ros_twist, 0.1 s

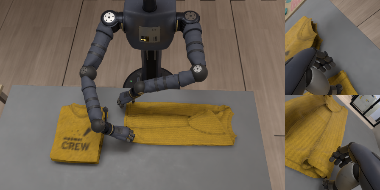R 647 -117 852, 0 9 -100, 0 100 9, 42, tips 15 18 124, 21 75 125, 4 76 125, -13 75 122, -27 78 110. L 432 -123 853, 0 8 -100, -1 100 8, 43, tips 15 -18 124, 21 -76 125, 4 -76 125, -12 -77 122, -28 -79 110. Base. Camera 1099 54 2179, -48 -6 -88, -5 100 -4

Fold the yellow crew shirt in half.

right_twist: {linear: {x: -0.004, y: -0.001, z: -0.061}, angular: {x: 0.00, y: 0.00, z: 0.00}}
right_gripper: {position: 0.043}
right_thumb: {thumb_x: 0.000, thumb_y: 0.000, thumb_z: 0.000}
right_index: {index_x: 0.000, index_y: 0.000, index_z: 0.000}
right_middle: {middle_x: 0.000, middle_y: 0.000, middle_z: 0.000}
right_ring: {ring_x: 0.000, ring_y: 0.000, ring_z: 0.000}
right_little: {little_x: 0.000, little_y: 0.000, little_z: 0.000}
left_twist: {linear: {x: -0.001, y: 0.004, z: -0.061}, angular: {x: 0.00, y: 0.00, z: 0.00}}
left_gripper: {position: 0.044}
left_thumb: {thumb_x: 0.000, thumb_y: 0.000, thumb_z: 0.000}
left_index: {index_x: 0.000, index_y: 0.000, index_z: 0.000}
left_middle: {middle_x: 0.000, middle_y: 0.000, middle_z: 0.000}
left_ring: {ring_x: 0.000, ring_y: 0.000, ring_z: 0.000}
left_little: {little_x: 0.000, little_y: 0.000, little_z: 0.000}
cmd_vel: {linear: {x: 0.000, y: 0.000}, angular: {z: 0.00}}
